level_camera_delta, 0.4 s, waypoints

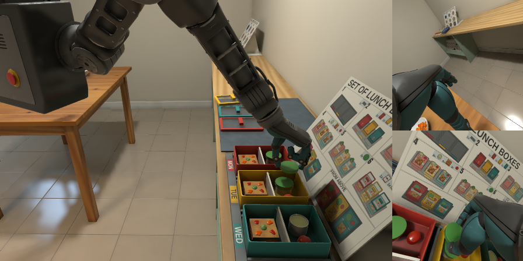R 237 409 614, 2 100 0, 97 -2 -25, 28, tips 15 16 124, 15 73 125, 7 44 69, -10 40 61. L -632 258 1333, 0 100 0, -49 0 -87, 96, tips 15 12 123, 21 -106 124, 4 -106 125, -13 -107 122. Base. Camera 495, -1 44 90, 100 3 0

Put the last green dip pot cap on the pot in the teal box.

R489500408499535500485t499506499i501494499m500500499r500501499 L500500500 B500500500
